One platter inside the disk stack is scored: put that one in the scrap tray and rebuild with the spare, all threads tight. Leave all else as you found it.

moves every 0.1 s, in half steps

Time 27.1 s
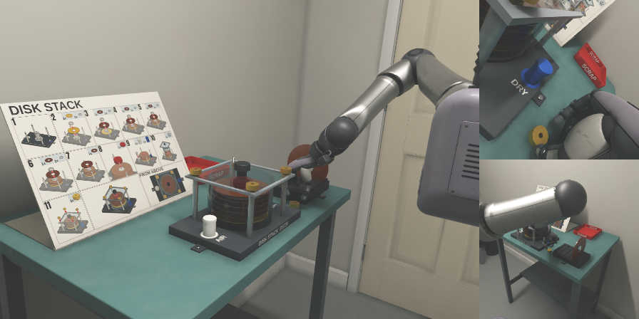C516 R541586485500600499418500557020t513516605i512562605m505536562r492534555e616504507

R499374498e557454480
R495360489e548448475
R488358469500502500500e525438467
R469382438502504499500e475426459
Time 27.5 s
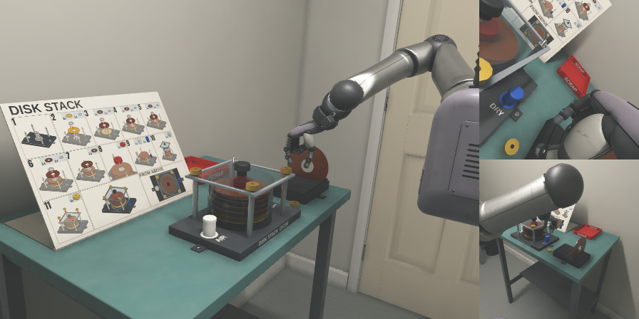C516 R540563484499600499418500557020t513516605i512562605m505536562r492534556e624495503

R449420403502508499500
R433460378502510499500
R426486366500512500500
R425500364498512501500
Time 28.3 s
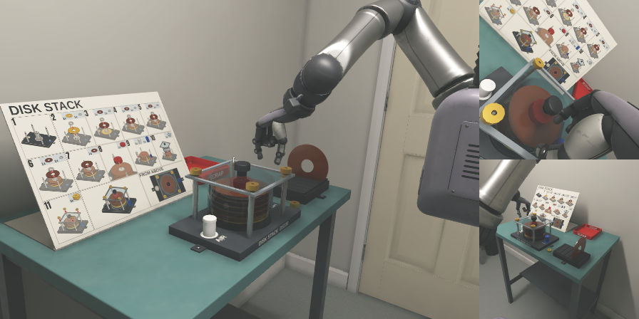C516 R517553441500600500426499568020t513516605i512562605m505536562r492534556e584477473

R457538415500506500500
R479550454498504501500
R491550482
R498536497
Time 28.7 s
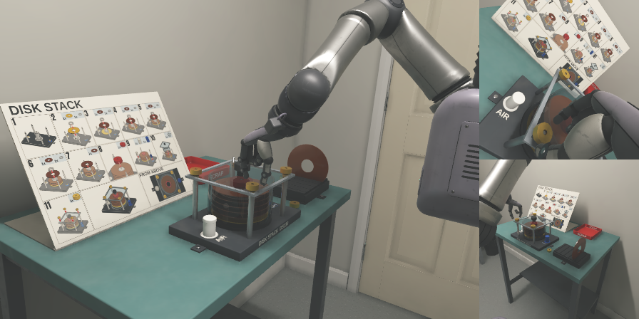C516 R511561430500600500428500570020t513516605i512562605m505536562r492534556e573480463

hold
hold
hold
hold
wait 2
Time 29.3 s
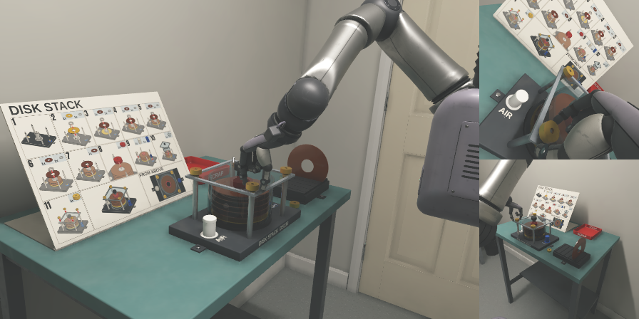C516 R511563430499600500428500570020t513516605i512562605m505536562r492534556e572481463

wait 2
R498500470t500501500i500499500
R500500443
R517500443
R539500469
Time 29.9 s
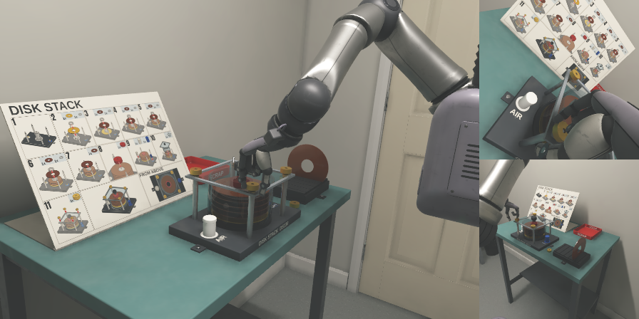C516 R512563423500600500428500570020t513517605i512563606m505536562r492534556e570481458

R554498513
R550498545
R523500555
R489502545
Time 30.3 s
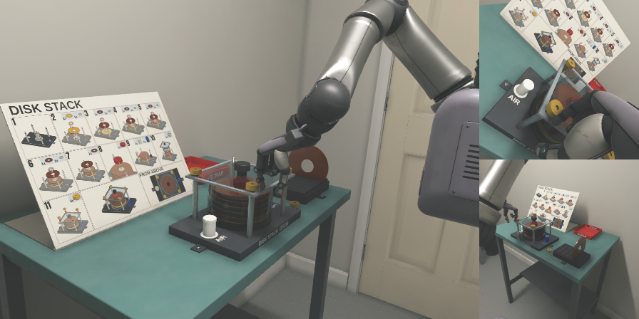C516 R519563427499600500428499570018t513517605i513559605m505536562r492534556e574478463

R456500508
R444500471
R462498448
R489500441
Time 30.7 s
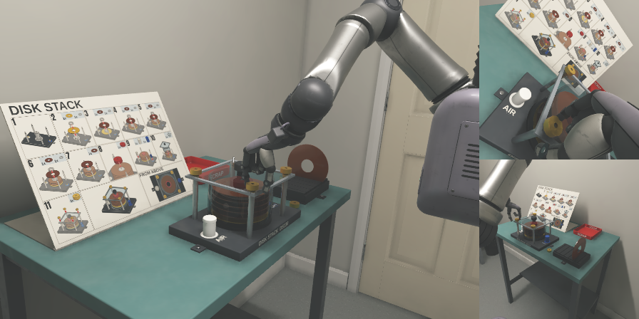C516 R512563427499600500429500570022t513517605i511567606m505536562r492534556e571481461

R528500464i502492499
R553498501i501492499
R550496538500500500500i501497500
R531498556i499500500
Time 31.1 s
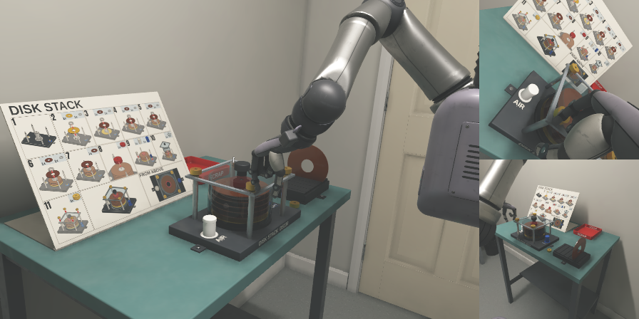C516 R518563424499600500428499569016t513517605i514556605m505536562r492534556e573479461

R496502545i499504501
R463502517
R448500476
R455498449i500502500
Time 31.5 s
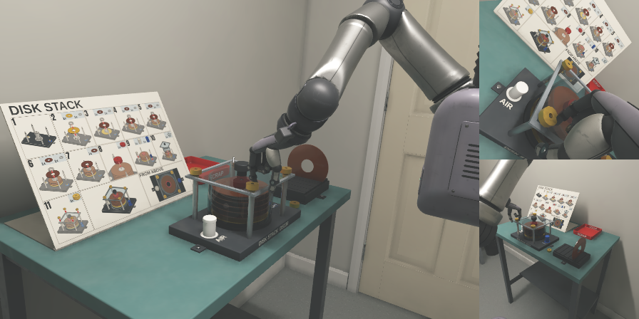C516 R516563430500600500429500570018t513517605i512560605m505536562r492534556e573480463

R482498441
R518500454i502492499
R548500495i501492499
R556498533
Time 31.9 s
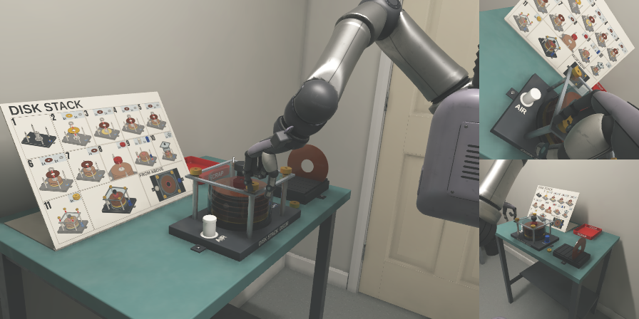C516 R515563422500600500428500570018t513517605i513560605m505536562r492534556e571480459

R535498554i499500500
R503500552
R468500521i499504501
R447500485
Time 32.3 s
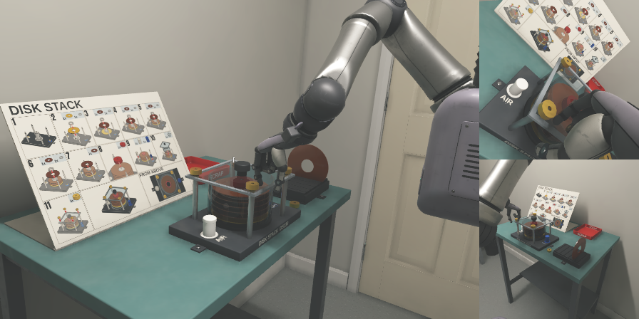C516 R517563430499600500428500570018t513517605i513560605m505536562r492534556e574479464

R456500453i500501500
R475498439
R513500453i502493500
R544498485i502491499
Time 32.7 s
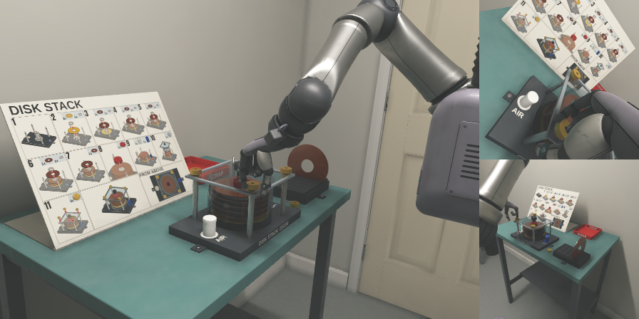C516 R512563422500600500428500570020t513517605i512563606m505536562r492534556e570481458

R553496525
R543498553i500498500
R509500553i498502501
R474502532i498505501
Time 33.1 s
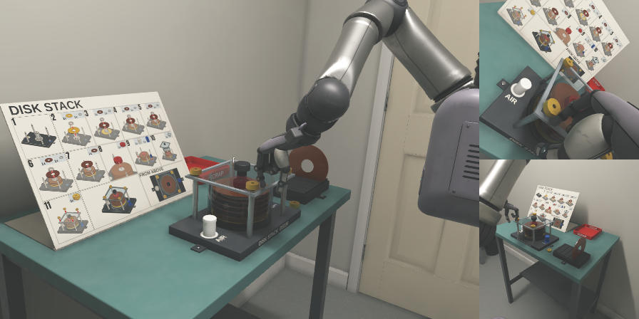C516 R519563428499600500428500570017t513517605i513558605m505536562r492534556e575479464

R451500491
R449500458
R473498443i501500500
R503500446
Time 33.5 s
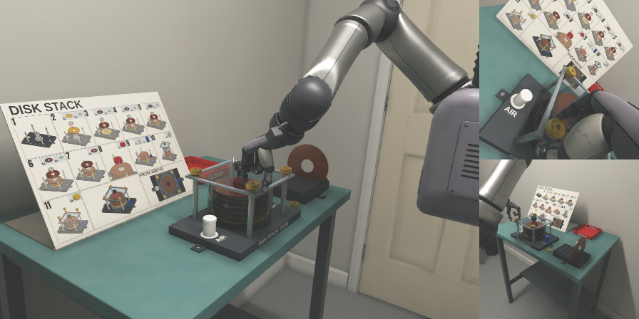C516 R512563426500600500429500570022t513518605i511568606m505536562r492534556e570482460

R539500479i502491499
R557498517i501493499
R545498549
R518500559
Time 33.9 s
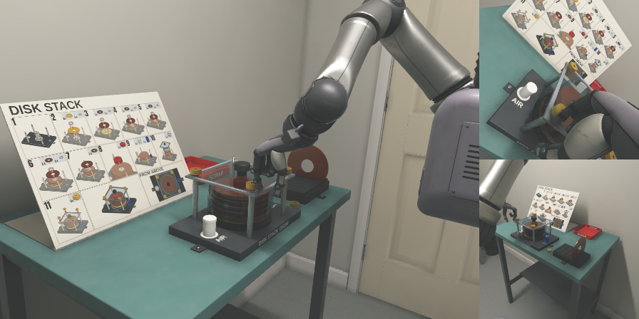C516 R519563425499600500428499570016t513517605i514556604m505536562r492534556e573479462

R474500542i499503501
R443500514i499503501
R448498496
R471498494i500502500
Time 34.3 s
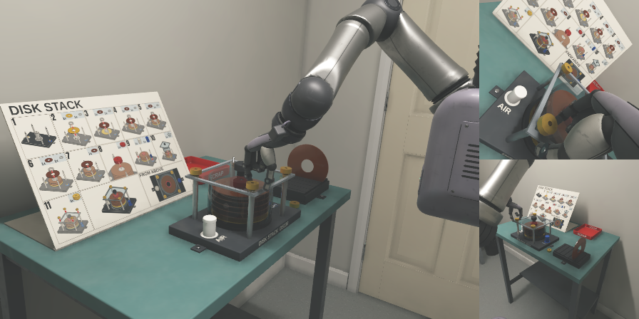C516 R512563430500600500428500570018t513517605i512561606m505536562r492534556e572481464

hold
hold
hold
R498500467
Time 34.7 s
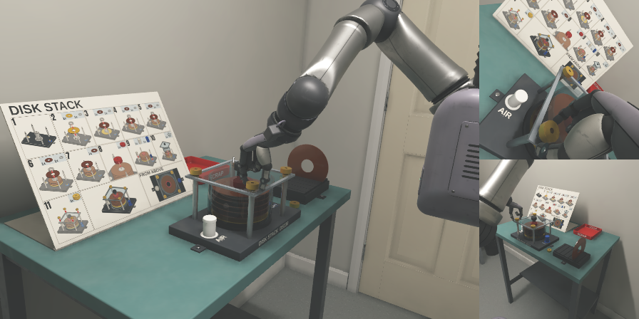C516 R511563430500600500428500570018t513518605i513561605m505536562r492534556e572482464

R499500441
R517500443
R539498469i500497500
R554498513
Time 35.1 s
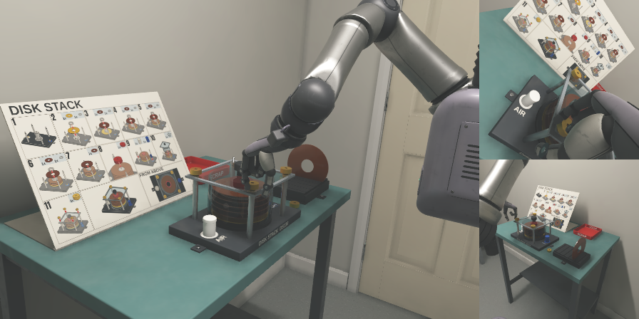C516 R513563422500600500428500570019t513518605i513562605m505536562r492534556e570481459

R550498545
R521500556
R489500545i499505500
R458500506
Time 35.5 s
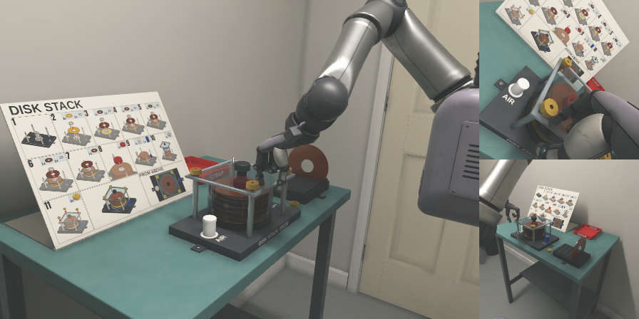C516 R518563429499600500428500570018t513517605i513560605m505536562r492534556e574479465

R446500470i500501500
R461500447
R489500441
R527500465i502492500
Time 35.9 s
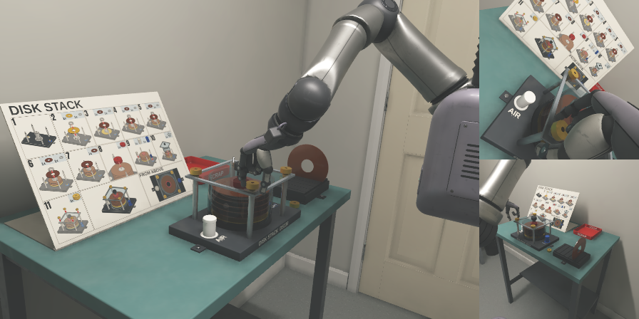C516 R511563424500600500429500570020t513518605i512565606m505536562r492534556e570482460

R554498503i501493499
R551498539i500498500
R531500556
R494500546i498505501
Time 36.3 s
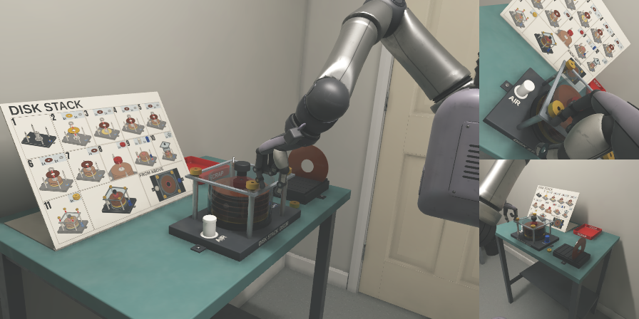C516 R519563427499600500428499570017t513517605i514557605m505536562r492534556e574479463

R463500517
R448500476
R455500449
R483498443
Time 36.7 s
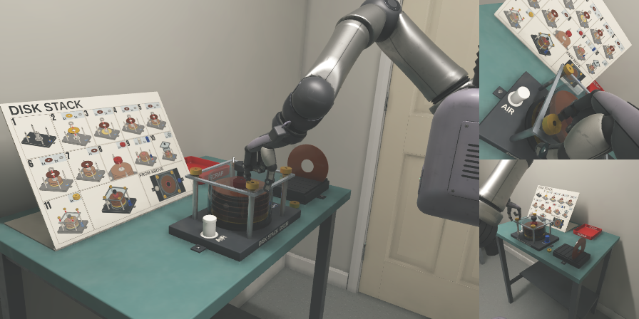C516 R512563427500600500429500570022t513518605i511568606m505536562r492534556e571481462

R518500457i502492499
R549498496i502491499e521480505
R556498533i501495499e535476527
R535500554
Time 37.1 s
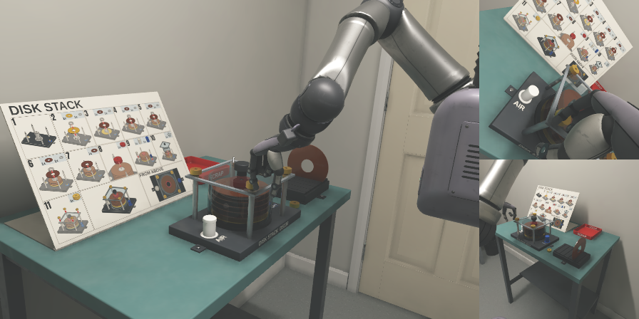C516 R517563423499600500428500569016t513517605i514556605m505536562r492534556e572479461

R503500552
R468500521i499503501
R448498483i499503501
R456500453
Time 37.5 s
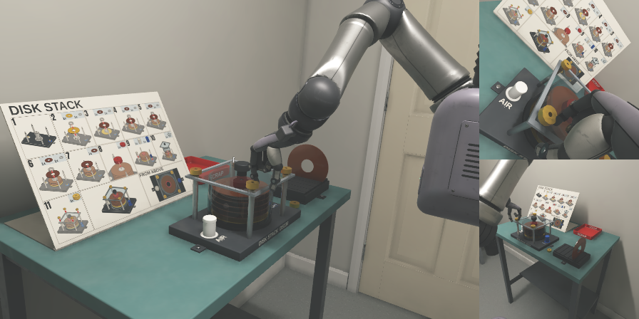C516 R515563430500600500429500570019t513517605i512561606m505536562r492534556e573480464

R474498437i501500500
R510500453i502493499
R544500485i502491499
R555498527
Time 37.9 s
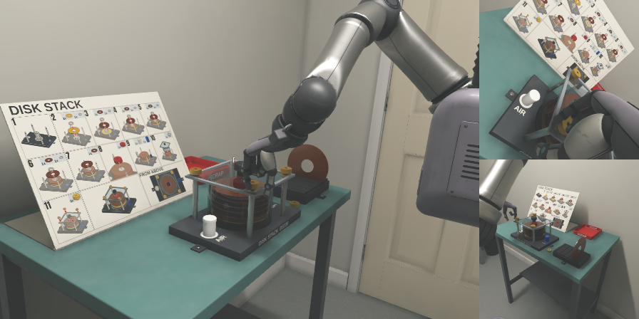C516 R514563422500600500428500570018t513517605i513561605m505536562r492534556e571480459

R543498553i500499500
R509500553i498503501
R474502532i498506501
R451500491i499502500
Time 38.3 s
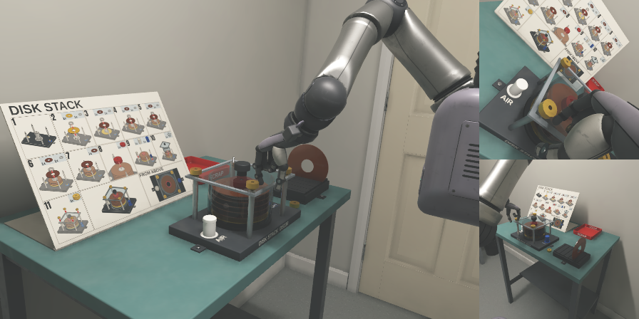C516 R518562430499600500428500570018t513517605i513560606m505536562r492534556e574479465

R449500458
R473498443
R503500446
R540498480i501493500
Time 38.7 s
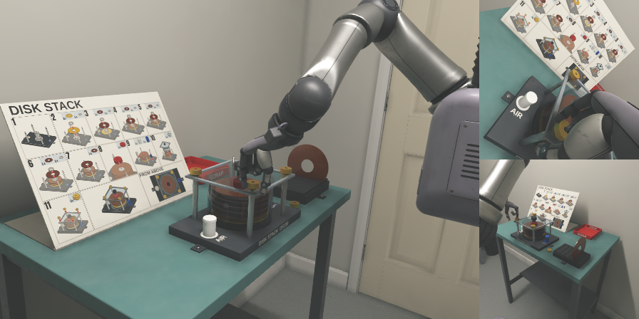C516 R512563423500600500428500570019t513517605i512563605m505536562r492534556e570481459

R556496519
R544498547i500499500
R517500557
R472500540i500503500
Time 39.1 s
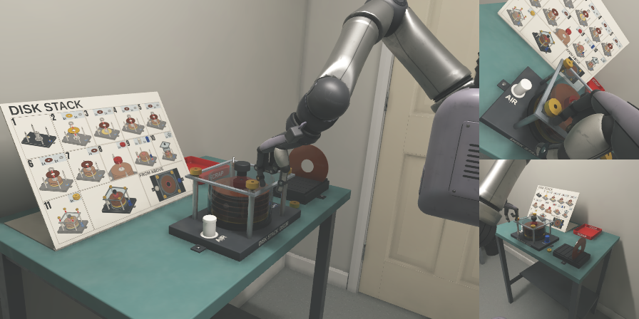C516 R519562428499600500428500570018t513517605i513559605m505536562r492534556e574479464

R442500515
R447500499i500501500
R471500494
hold
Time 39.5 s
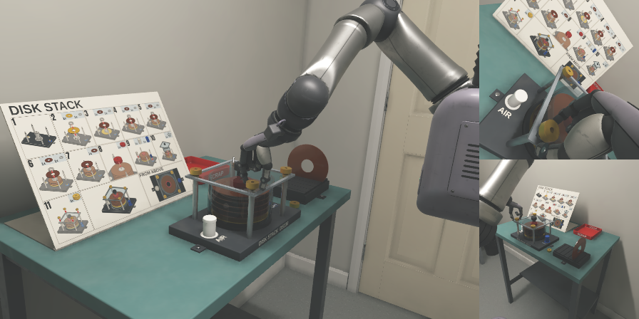C516 R511563430500600500428500570018t513517605i513561605m505536562r492534556e572481464

hold
hold
Rt500506500i500496500
Rt500507500i500495500
